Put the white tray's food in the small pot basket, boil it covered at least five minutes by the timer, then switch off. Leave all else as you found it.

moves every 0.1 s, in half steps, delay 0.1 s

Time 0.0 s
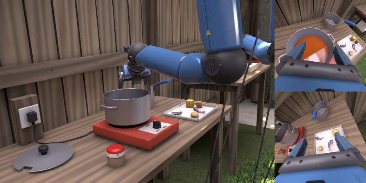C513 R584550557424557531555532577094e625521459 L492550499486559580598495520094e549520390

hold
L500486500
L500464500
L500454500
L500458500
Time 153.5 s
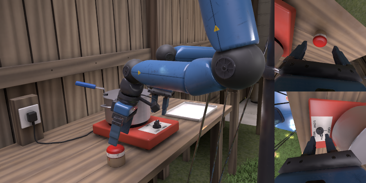C513 R517577477487598516412481543034e602519487 L479583434471595511466500406087e547518367

hold
hold
hold
hold
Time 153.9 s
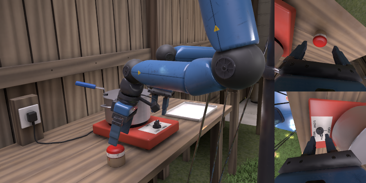C513 R517577477487598516412481543034e602519487 L479583434471595511466500406087e547518367

hold
hold
hold
hold
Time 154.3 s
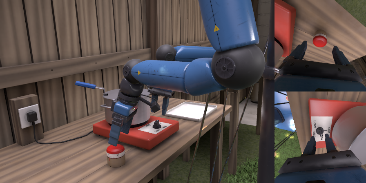C513 R517577477487598516412481543034e602519487 L479583434471595511466500406087e547518367

hold
hold
hold
hold
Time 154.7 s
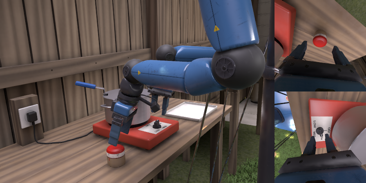C513 R517577477487598516412481543034e602519487 L479583434471595511466500406087e547518367

hold
hold
hold
hold
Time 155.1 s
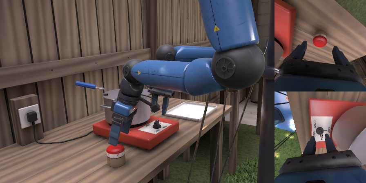C513 R517577477487598516412481543034e602519487 L479583434471595511466500406087e547518367

hold
hold
hold
hold
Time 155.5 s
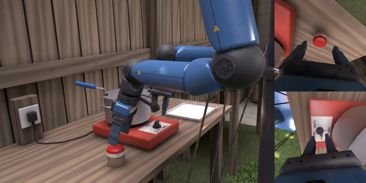C513 R517577477487598516412481543034e602519487 L479583434471595511466500406087e547518367

hold
hold
hold
hold
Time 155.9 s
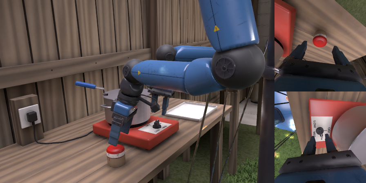C513 R517577477487598516412481543034e602519487 L479583434471595511466500406087e547518367

hold
hold
hold
hold
